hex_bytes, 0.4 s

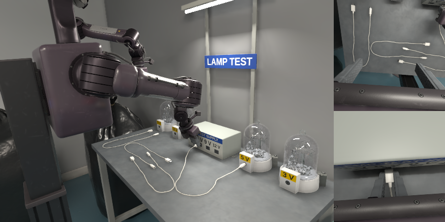R 123 484 1079, 37 90 24, 58 -1 -82, 17. L -157 191 1184, 0 100 0, 57 0 -82, 110. Base. Camera 1329, -2 26 96, 100 7 0

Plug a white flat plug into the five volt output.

86780382D800800800FFF7FA8037FE7FE807800000800800800
